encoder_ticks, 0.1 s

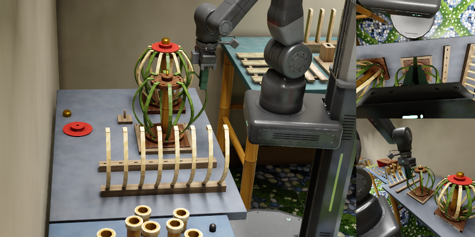R joints -28 14 123 0 43 -162, 329 67 962, 1 0 -100, -18 98 0, 10. Torso joints 471. Base. Camera 410 1807 1742, 0 -89 -46, -100 -2 5
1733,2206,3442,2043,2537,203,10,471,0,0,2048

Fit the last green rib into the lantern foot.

1737,2213,3434,2043,2538,198,0,471,0,0,2048
